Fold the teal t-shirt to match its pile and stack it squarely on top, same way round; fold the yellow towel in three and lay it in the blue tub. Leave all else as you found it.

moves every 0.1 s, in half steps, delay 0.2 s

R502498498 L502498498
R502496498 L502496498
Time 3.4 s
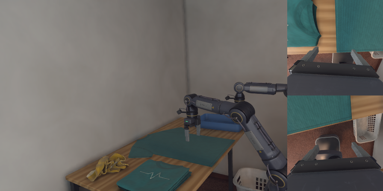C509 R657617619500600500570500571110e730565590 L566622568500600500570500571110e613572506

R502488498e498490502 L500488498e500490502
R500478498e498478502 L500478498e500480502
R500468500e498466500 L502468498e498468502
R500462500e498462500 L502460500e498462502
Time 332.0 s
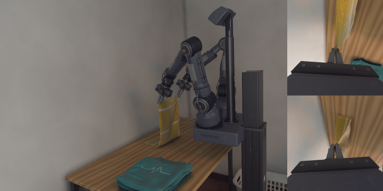C509 R563578688453587514570547446006e648483647 L521578633463588528570547446003e566488551

hold
hold
R500500500 L500500500
R500500502 B498500500
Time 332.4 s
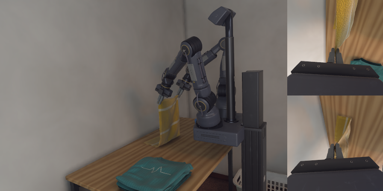C509 R563578688453587514570547446006e648483647 L521578633463588528570547446003e566488551

R498498502 L498498502 B497500500
R498498502 L497498504 B497500500
R497498504 L495498503 B496500500
R495500507 L493500505 B495500500
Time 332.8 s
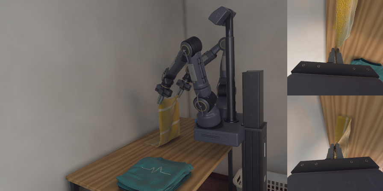C509 R563578687453587514570547447006e647483647 L521578633462588528570547446003e566488552

R493498505 L493498505 B494500500
R493498507 L493498507 B494500500
R491498509 L491498509 B493500500
R490498511 L491498509 B492500500
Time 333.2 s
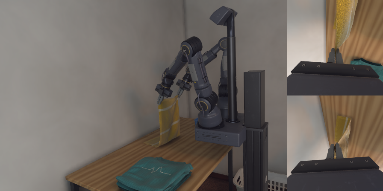C509 R563578688453587514570547447006e647483647 L521578633463588528570547446003e566488552

R488498510 L489498508 B491500500
R488498510 L489498508 B491500500
R486498510 L486498512 B490500500
R484500514 L484500514 B489500500
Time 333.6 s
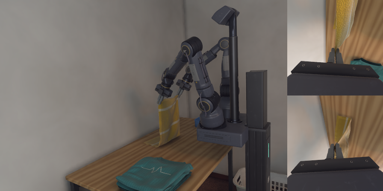C509 R563578688453587514570547447006e647483646 L521578633463588528570547446003e567488552

R484498514 L484498512 B489500500
R484498514 L484498514 B488500500
R482498514 L482498515 B487500500
R482498515 L482498515 B486500500
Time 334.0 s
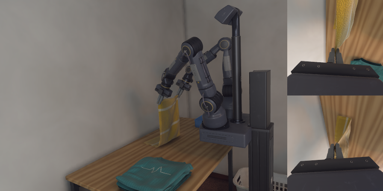C509 R563578688453587514570547446006e646484644 L521578633463588528570547446003e567489552

R479498517 L482498515 B486500500
R481498517 L479498517 B486500500
R479498519 L477500519 B485500500
R477498519 L477500519 B485500500
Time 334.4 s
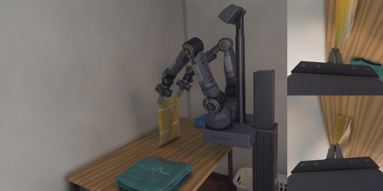C509 R563578688453587514570547446006e645484642 L521578633463588528570547446003e568490552

R477498519 L477498517 B484500500
R477498519 L475498519 B484500500
R477498519 L475498519 B483500500
R477498519 L477498519 B483500500
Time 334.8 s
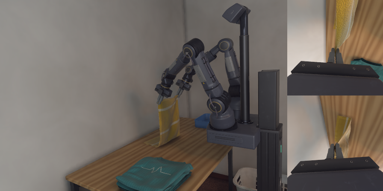C509 R563578688453587514570547446006e645486640 L521578633463588528570547446003e569491551

R472498522 L475500521 B482500500
R474498523 L475498521 B482500500
R475498521 L475496521 B483500500
R474500523 L472498522 B482500500
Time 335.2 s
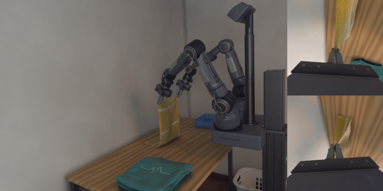C509 R563578688453587514570547446006e645488638 L521578633463588528570547446003e571493551

R475498521 L472498522 B482500500
R475498521 L475498521 B482500500
R472496522 L475498521 B482500500
R472498524 L472498522 B481500500
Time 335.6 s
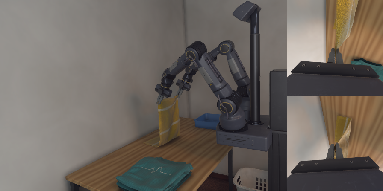C509 R563578688453587514570547446006e645490636 L521578633463588528570547446003e573495551

R472498522 L472498522 B481500500
R475498521 L475498521 B482500500
R474496523 L475498521 B482500500
R472498522 L472498522 B482500500
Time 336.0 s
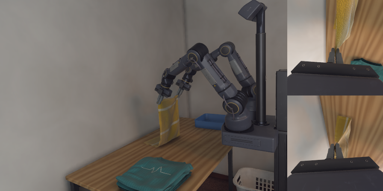C509 R563578688453587514570547446006e645493634 L521578633463588528570547446003e575498550

R473498520 L472498522 B482500500
R475498521 L475498521 B482500500
R474498523 L475498521 B482500500
R475498521 L475498521 B482500500
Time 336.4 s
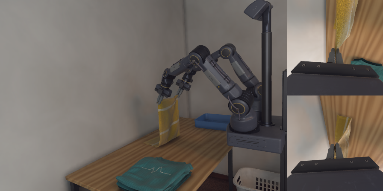C509 R563578688453587514570547446006e645497632 L520578633463588528570547446003e577501550

R475498521 L475498521 B483500500
R477498519 L475498521 B483500500
R477498521 L477498521 B484500500
R477498519 L477498519 B484500500
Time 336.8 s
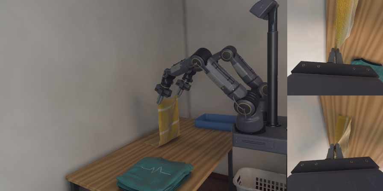C509 R563578688453587514570547446006e646501630 L520578633463588528570547446003e580505550

R477498521 L477498519 B484500500
R477498517 L477498517 B484500500
R479498517 L479496517 B485500500
R482498515 L481498517 B486500500
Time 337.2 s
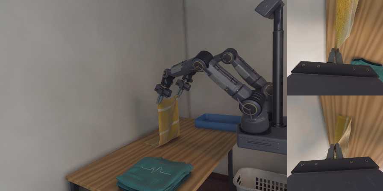C509 R562578688453587514570547446006e647505629 L520578633463588528570547446003e582509551

R481498517 L481500517 B486500500
R479498517 L480498515 B486500500
R482498515 L482496514 B487500500
R484498514 L484496514 B488500500
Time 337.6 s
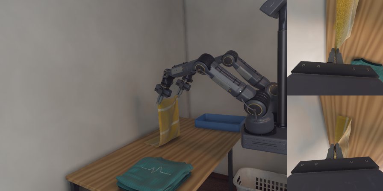C509 R562578688453587514570547446006e648510629 L520578633463588528570547446003e584513551

R484500514 L484500514 B488500500
R486498512 L486500512 B489500500
R488496512 L486498510 B490500500
R488498510 L486498510 B491500500
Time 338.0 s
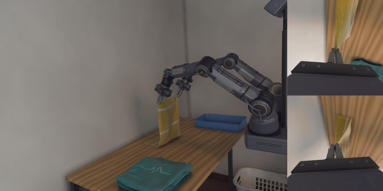C509 R563578688453587514570547446006e649514629 L520578633463588528570547446003e587517552

R486500510 L486500510 B491500500
R491498509 L491498509 B492500500
R491498509 L491498507 B492500500
R493498507 L493496505 B493500500
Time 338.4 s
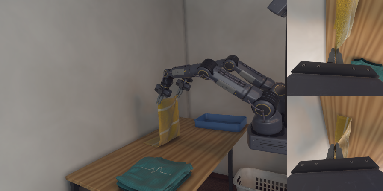C509 R562578688453587514570547446006e650518629 L520578633463588528570547446003e588520553

R493498505 L495498505 B494500500
R495498505 L495498505 B495500500
R495498503 L495498505 B496500500
R497498504 L497498504 B497500500
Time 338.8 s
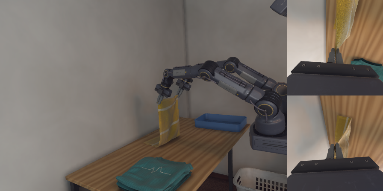C509 R563578688453587514570547446006e651520629 L520578633463588528570547446003e590523554

R500498502 L500498502 B497500500
L500498500
R502496498
hold
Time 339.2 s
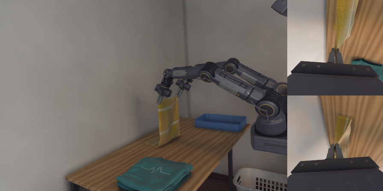C509 R563578688453587514570547446006e651522629 L520578633463588528570547446003e591524554

R502500500
hold
hold
hold
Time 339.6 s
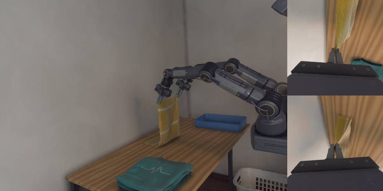C509 R563578688453587514570547446006e651522630 L520578633463588528570547446003e591524554

hold
hold
hold
hold
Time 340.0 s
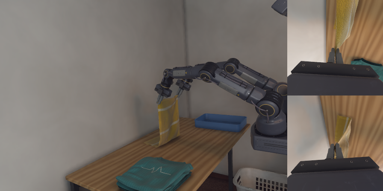C509 R563578688453587514570547446006e651522630 L520578633463588528570547446003e591524554

hold
R509506493 L509506493
R516516486502500502500 L516516486502500502500
R525526479 L526526477
R532532474503500505500 L532534472502500502500
R534538473 L535540471502500502500
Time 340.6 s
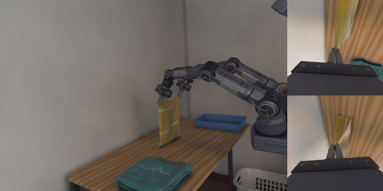C509 R564581687452586515570548447006e653518627 L522580632462588529570548447003e591520550

R535540471504500503500 L535540471504500503500
R535540471504500503500 L535540471504500503500
R535538471503500505500 L535538471502500502500
R535538471 L533540470501500504500
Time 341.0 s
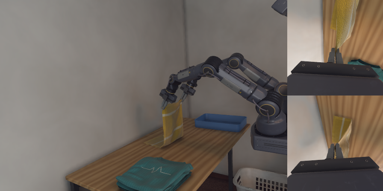C509 R571589681450585517569551448006e657511622 L529588626460586531569551448003e593514544

R534538473502502502500 L534538473
R534540473504502503500 L534538473504500503500
R534540473503500505500 L533540470504500503500
R534540473 L533540470503500505500
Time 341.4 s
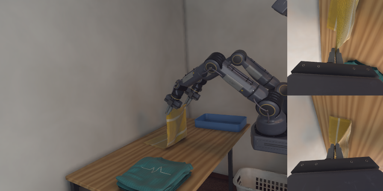C509 R577597675448583518567553448006e661507621 L535597621458585532567553448003e596510541

R532540474501500504500 L532540472501500504500
R532540472503500505500 L534538473501500504500
R532540472503500505500 L532540472503500505500
R535540471504500503500 L533542470503500505500
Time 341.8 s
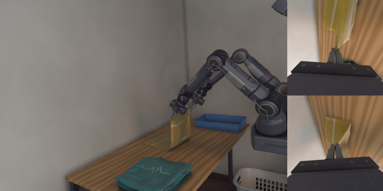C509 R584606670445581520566556449006e665505625 L541606615455583534566556450003e600507543

R532540472504500503500 L534544473504500503500
R528534478503500505500 L532540476
R523528483 L525528479502500502500
R518522485 L517516482e586526604
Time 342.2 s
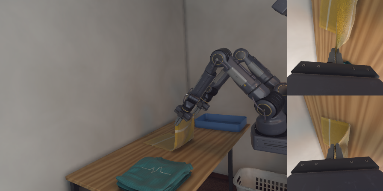C509 R591615664443579522564560451006e669506634 L549616609454581537564559451003e613505558

R521526479502500502500 L515520478503498505500e572536589
R526534475503500505500 L520530475503498507500
R530540474503500505500 L524538471503500507500
R530542474503500505500 L528538472503500507500
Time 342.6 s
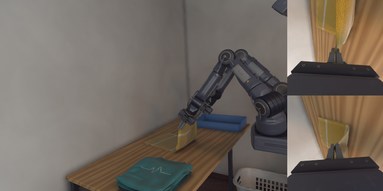C509 R595621660442578523563561452006e672509643 L553621605452579538563561452003e628512578

R528542472503500505500 L529540470505500505500
R528542472503500505500 L528540472505500505500
R531542470503500505500 L529544470503500505500
R531542470503500505500 L529542470503500507500
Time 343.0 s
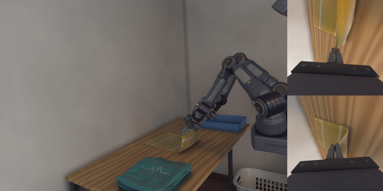C509 R601630655439575525561564453006e673517652 L559629600449577540561564453003e635523589

R530542472503500505500 L529542470503500507500
R530540472503500505500 L528540472505500505500
R530540472505500505500 L528540472505500505500e516568531
R531540470505500507500 L531540470505500507500
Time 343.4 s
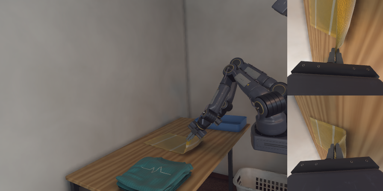C509 R607638649437573527558567455006e670526658 L565638594447574541558568455003e639535596

R531540470505500507500 L531538470505500507500
R533538470505500507500 L531538468505500507500
R533538470505500505500 L531538468505500507500
R533538470505502505500 L533538468505500507500
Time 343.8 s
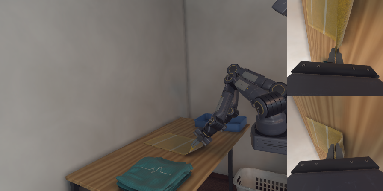C509 R612646644434569529556571457006e666538661 L570645589444570544556571457003e642549601

R533536468507502507500 L533536470507500507500
R533536468507500509500 L533536468507500509500e493562505
R528530472507500509500 L529530470507500509500
R524522477505500507500 L524522475505500507500e484540500
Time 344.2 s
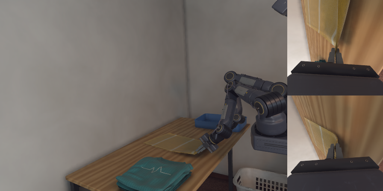C509 R619654637430564532551576460006e661552662 L577654582440565546551576460003e643563603

R517512482505500505500 L516512484503500505500
hold
hold
L500500498502500500500
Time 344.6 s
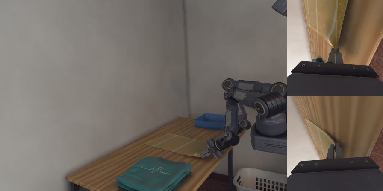C509 R623658634428561534549579462006e658561661 L581658579438562548549579462003e641569603

hold
hold
hold
hold
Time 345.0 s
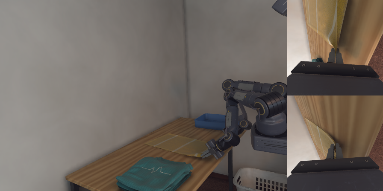C509 R623658634428561534549579463006e658561661 L581658579438562548549579463003e641569603

hold
L498498498
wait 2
L500498498
hold
R500500498500500500515
R500498498
R502496498500500500523
R502492500
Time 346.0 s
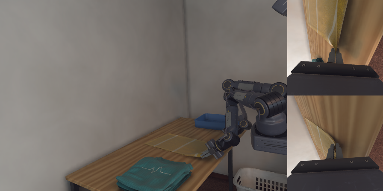C509 R623658634428561534549579462006e658561661 L580658579438562548549579463003e641569603

R502492500500500500529
R503492496
R507492491
R516492486
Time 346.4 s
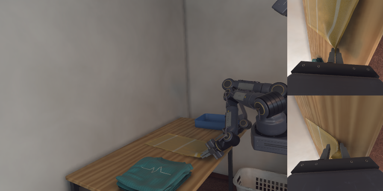C509 R623656634428561534549579462035e659559662 L580658579438562548549579463003e641569603

R527494484
R535492483
R534492487
R521494493
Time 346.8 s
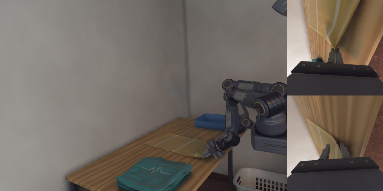C509 R629655631428561534549579462035e659561662 L580658579438562548549579463003e641569603

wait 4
R500500498
R499500496
hold
R500498498
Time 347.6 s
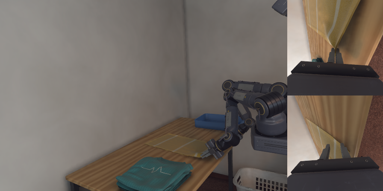C509 R630655630428561534549579462035e659562662 L580658579438562548549579463003e641569603

hold
hold
Re507504507
Re523514522
Re532520529
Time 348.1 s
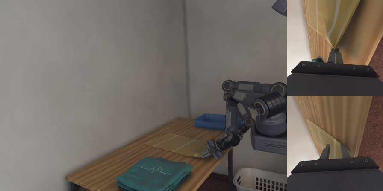C509 R630655630428561534549579462035e659562662 L580658579438562548549579463003e641569603

R500500498500500500512e532518529
R499496496497502495500e520500515
R499494492494506489500e507478507
R498488488490508482500
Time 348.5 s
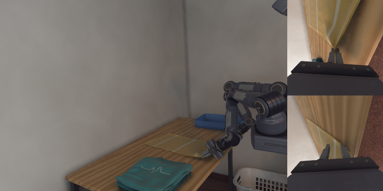C509 R630655630429562534550578461035e665565667 L580658579438562548549579462003e640569603

R498490486487510476500
R498490486486512474500
R498492486484514473500
R500496486484512473500
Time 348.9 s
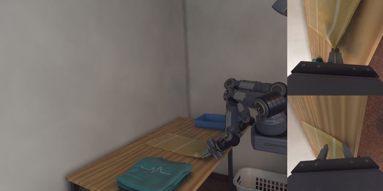C509 R629653628442575532558566452047e665556666 L580658579438562548549579463003e641569603

R500498484484512473500
R502500484484512473500
R500504484484510473500
R500508486482508473500
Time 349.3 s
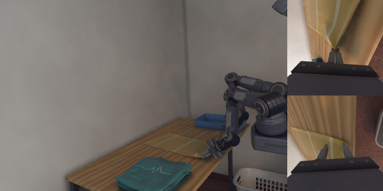C509 R629653625460587527564548440047e664547663 L580658579438562548549579463003e641569603

R500512484481508475500
R502514484481508475500
R502516484481508475500e490488486
R502518488481506475500
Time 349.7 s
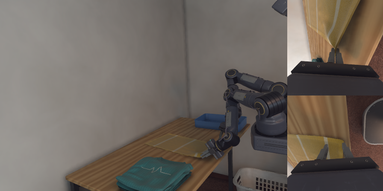C509 R629655622476595519567530432047e664542661 L580658579438562548549579463003e641569603

R503520490483506477500
R503522492488504484500
R503522494493502493500
R503514496496500497500
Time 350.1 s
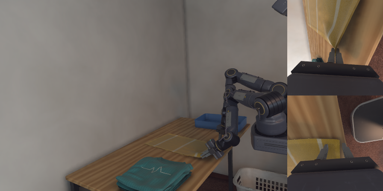C509 R629659620493599507567510426047e662543660 L580658579438562548549579463003e640569603

hold
hold
hold
R502500500
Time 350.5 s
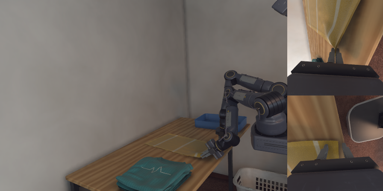C509 R630661620495600505567507426047e662545661 L580658579438562548549579463003e641569603

R502502500
R502504498
R500504498
R500504498
R500504500
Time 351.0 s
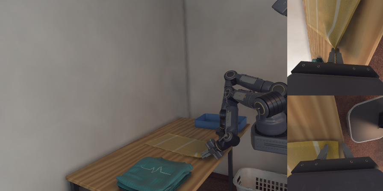C509 R630662620495600505567507426047e662546661 L580658579438562548549579463003e641569603

R500504500
R500504498500500500496
R500504500
R500504502500500500492
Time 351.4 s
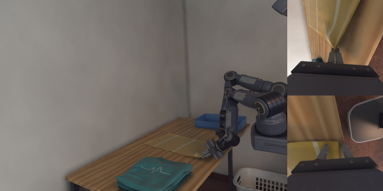C509 R630663620495600505567507426047e661546661 L580658579438562548549579463003e641569603

R497504504
R497504504502500500487
R497504504
R498502502500500500497
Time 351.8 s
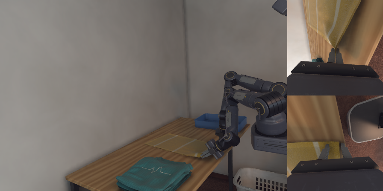C509 R629663621495600505567507426034e661547661 L580658579438562548549579463003e640569603

R497502504
R497504504500500500496
R497504504
R499502504500500500496
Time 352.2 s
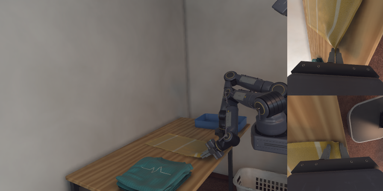C509 R628663621495600505567507426026e661547661 L580658579438562548549579463003e640569603

R497502504
R497504504500500500496
R497504504
R499502504500500500496
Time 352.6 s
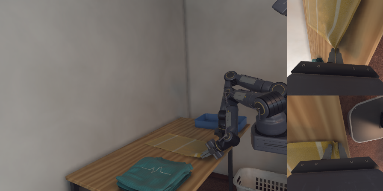C509 R628663622495600505567507426018e662547661 L580658579438562548549579463003e640569603

R497504504
R497504504500500498486
R497502504
R500504502
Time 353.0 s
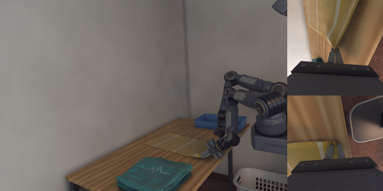C509 R627663623495600505567507426005e662546661 L580658579438562548549579463003e640569603

R497504504
R497502504
R497504504
R500504502
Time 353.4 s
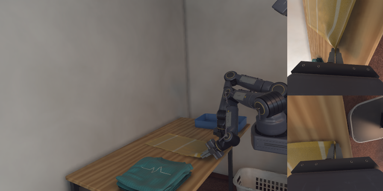C509 R626663624495600505567507426004e662547661 L580658579438562548549579463003e640569603

hold
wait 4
R500494502502498502500 L500492500496504497500
R499482504504496503500 L500484500491508491500
R495466509505496505500 L498472502486514484500
